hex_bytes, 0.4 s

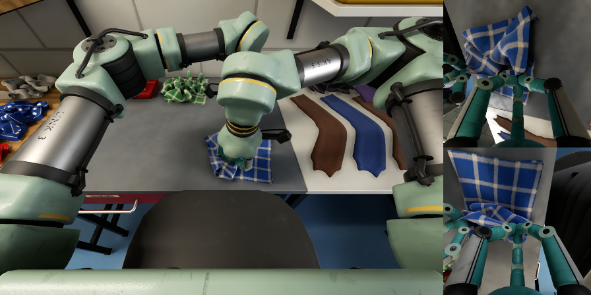R 39 364 244, 1 99 14, -53 13 -84, 0, tips 0 -8 143, 5 0 141, -5 4 143. L 54 367 356, -1 97 -25, -49 21 85, 1, tips 0 11 144, 7 -2 141, -8 -2 142. Base. Head 0 52. Camera 1207, 0 79 62, 100 0 0

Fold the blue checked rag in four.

9507748E18247E1802D9C8008008008008008008008008006EF7818D57C67E8800E3B800800800800800800800800800800800800800800
